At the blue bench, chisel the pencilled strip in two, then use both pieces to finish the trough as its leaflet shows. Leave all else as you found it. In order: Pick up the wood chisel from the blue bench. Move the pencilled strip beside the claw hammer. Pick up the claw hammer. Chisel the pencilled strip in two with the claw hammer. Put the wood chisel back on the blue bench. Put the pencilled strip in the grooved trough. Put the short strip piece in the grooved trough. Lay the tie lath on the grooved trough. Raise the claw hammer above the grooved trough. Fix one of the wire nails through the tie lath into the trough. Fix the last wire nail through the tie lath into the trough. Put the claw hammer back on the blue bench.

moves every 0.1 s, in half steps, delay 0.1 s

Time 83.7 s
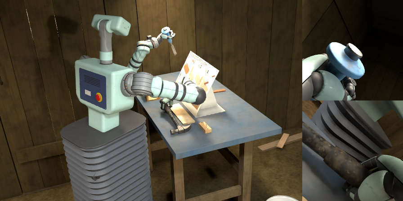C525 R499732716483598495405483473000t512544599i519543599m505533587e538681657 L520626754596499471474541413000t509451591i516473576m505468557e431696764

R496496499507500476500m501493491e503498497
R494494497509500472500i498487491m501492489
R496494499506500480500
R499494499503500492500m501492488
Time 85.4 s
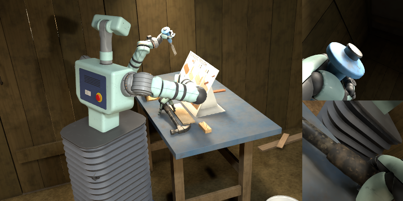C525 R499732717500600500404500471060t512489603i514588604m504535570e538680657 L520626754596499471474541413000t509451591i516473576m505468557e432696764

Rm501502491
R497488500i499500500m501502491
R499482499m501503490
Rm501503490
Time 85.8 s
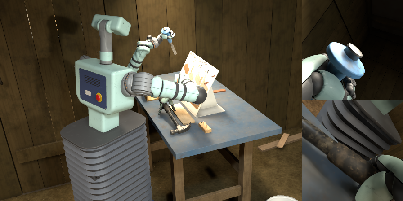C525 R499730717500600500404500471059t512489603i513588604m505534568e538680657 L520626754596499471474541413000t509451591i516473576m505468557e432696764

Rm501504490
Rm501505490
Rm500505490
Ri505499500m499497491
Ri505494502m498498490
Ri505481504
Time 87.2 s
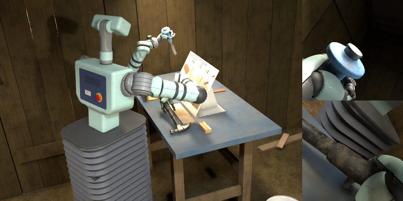C525 R499730716499600500404499472035t512489603i519546604m503528562e539680656 L520626754596499471474541413000t509451591i516473576m505468557e432696764

R497496500i498485490m498501490
Ri498486489
Rt502511501i499492492m502503495
Rt503518502i500497495m504503496
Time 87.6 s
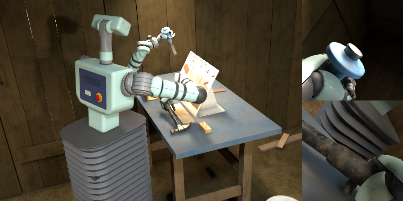C525 R499730717499600500404499472026t512489603i516529593m502526560e539680656 L520626754596499471474541413000t509451591i516473576m505468557e432696764

Rt504530502i500499496
Rt503532499i500500496
Rt504533495i500499496
Rt504533490i500498495
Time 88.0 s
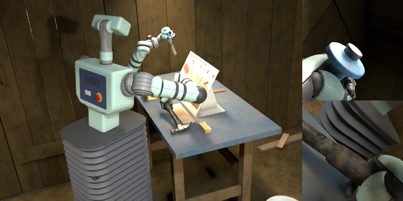C525 R499730717500600500404500472000t516517606i516527588m505527561e539680657 L520626754596499471474541413000t509451591i516473576m505468557e432696764

Rt504530487i499496493
Rt504530486i499494491
Rt504529485
Rt504528485
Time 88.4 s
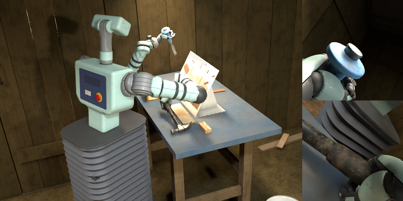C525 R499730717500600500404500471000t518533602i517531585m505527562e539680657 L520626754596499471474541413000t509451591i516473576m505468557e432696764

Rt504528484i499493492
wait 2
R499452499t499528483
R499408499
R496392499t500527483
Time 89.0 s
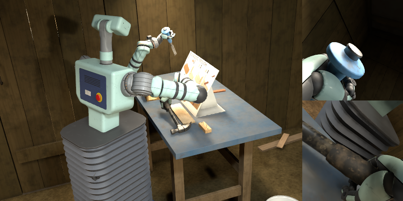C525 R499726717500600501404500471000t517537600i517534584m505528562e540678657 L520626754596499471474541413000t509451591i516473576m505468557e432696764

R496400499i499492493
R497436500t502527483
R497470500t502526483i499492493
Rt502526483
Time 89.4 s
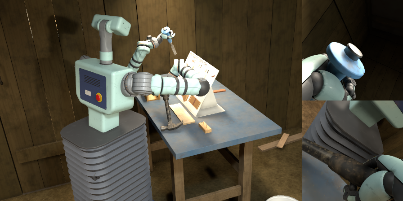C525 R499708717500600503404501471000t516540599i517535583m504527562e542669657 L520626754596499471474541413000t509451591i516473576m505468557e432696764

hold
R497492497t502526483 L497494497
R497482497e497480508 L494484497e509504472
R496468499e494456508 L493470496e516500442
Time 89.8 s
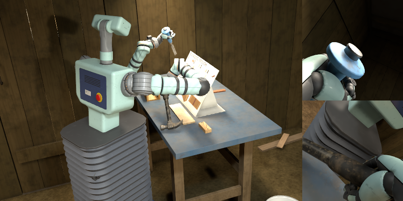C525 R499707717500600503404501471000t516541598i517536583m504527562e542669657 L520626754596499471474541413000t509451591i516473576m505468557e432696764

R496454499493500498500e490434507 L493456493501500499500e515484432
R496444496492500497500e490426507 L493446496e514470437
R496440496e490426504 L494442497e515460444
R497450500492500500500e490434504 L497452500e508460456
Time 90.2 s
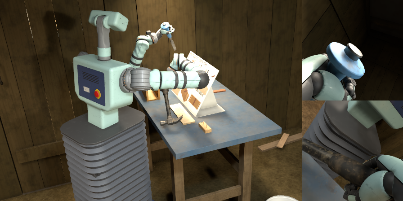C525 R499698717500600502404501471000t516541598i517536583m504528562e541657656 L519617753595498470474542413000t509451591i516473576m505468557e435693751

R499454501492500500500e489440505 L499458501e502460465
R499454501e490442504 L497458503e502458467
R496456499e490444501 L497460503e500460469
R496456499493500498500e491444503 L497460500e500460469
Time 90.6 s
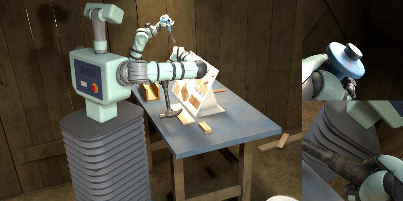C525 R499688717500600501404501472000t516541598i517536583m504528562e539644656 L519607754596498470474541413000t509451591i516473576m505468557e437683742

R496456499e490442504 L496458499e505458468
R496462499e490446504 L497466500e502460465
R497474500492500500500e490454504 L499478501499498501500e498468466
Re494474506 L499490501e500484475
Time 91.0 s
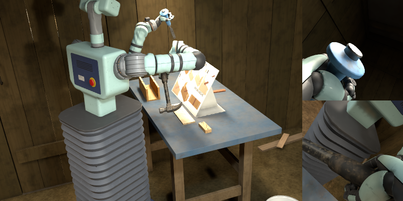C525 R499681716500600501404501472000t516541598i517536583m504528562e537632656 L520599754596498470474541413000t509451591i516473576m505468557e437675734

Le502498487
hold
L497494500
hold
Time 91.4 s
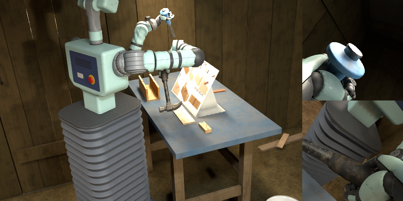C525 R499680717500600500404500472000t516541598i517536583m504528562e537630656 L520599754596499471474541412000t509451591i516473576m505468557e437673731

hold
Le494500525
Le485498545
hold
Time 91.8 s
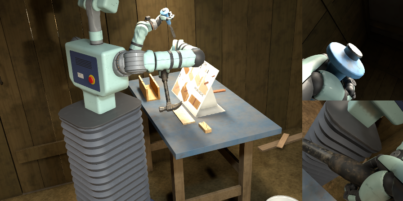C525 R499680717500600500404500472000t516541598i517536583m504528562e537630656 L520599754596499471474541412000t509451591i516473576m505468557e436673732

hold
R496494499 L496496499501502501500
hold
hold
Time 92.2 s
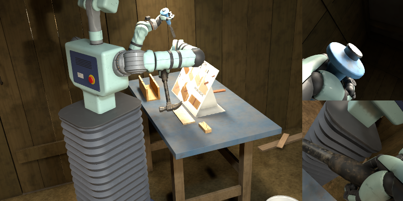C525 R499680717500600500404500472000t516541598i517536583m504528562e537630656 L520599754596499471474541413000t509451591i516473576m505468557e435673736

hold
B499498497
B498493488
B495485473
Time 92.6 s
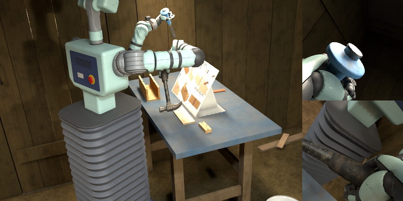C525 R499680716500600500404500472000t516541598i517536583m504528562e537630656 L521599753595499470473541413000t509451591i516473576m505468557e435673736

B491477457
B488470445
B486465437
B485462432
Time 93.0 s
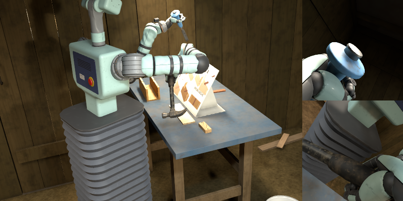C525 R510680693500600500401500486000t516542598i517536583m504528562e539630632 L537599727590499457461541418000t509451591i516473576m505468557e448673724

B485462432
B486465436
R491492506493500498500 B488470444
B491476456
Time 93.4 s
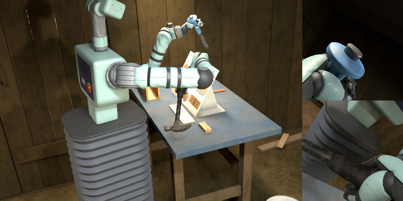C525 R520680656500600500400500506000t516542598i517536583m504528562e535630592 L553599684580499440445541427000t509451591i516473576m505468557e465673700

B494484471
B498493487
hold
hold
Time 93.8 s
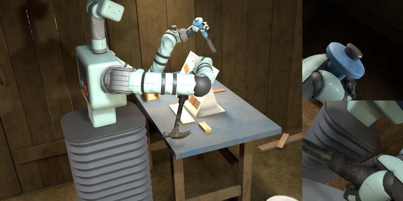C525 R521680643501600500401501514000t516542598i517536583m504528562e531630574 L556598668575499434440541431000t509451591i516473576m505468557e471673689

hold
hold
hold
R496492496494500500500 L496500499
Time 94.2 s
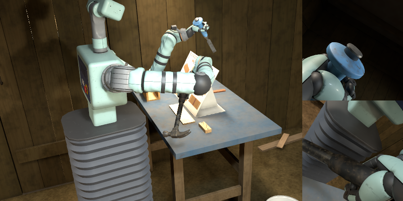C525 R521680645501600499401501513000t516542598i517536583m504528562e531630574 L556599670575499434440541431000t509451591i516473576m505468557e471673689

L497522520499498504500e488512517
R497494506494500503500 L496560548491494511500e468532536
L489604572486492517500e441552557
L478644583480492522500e410566574
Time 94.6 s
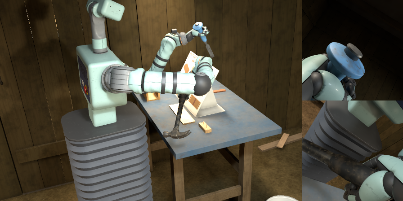C525 R522680644501600500401501513000t516542598i517536583m504528562e531630574 L556609676577500436440534428000t509451591i516473576m505468557e468676692

L459674584477492528500e380568580
L437692575476494529500e353562581
R494492497 L416692560474498531500e339546575
L402680542476502529500e341524566
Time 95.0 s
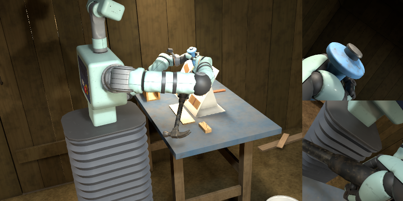C525 R521680645501600500401501513000t516542598i517536583m504528562e531630574 L546648694580505440440508420000t509451591i516473576m505468557e442691708

L402654525480502525500e356504553
L415618513484502521500e386492538
L438576505490504515500e423490524
L467538501e463492514
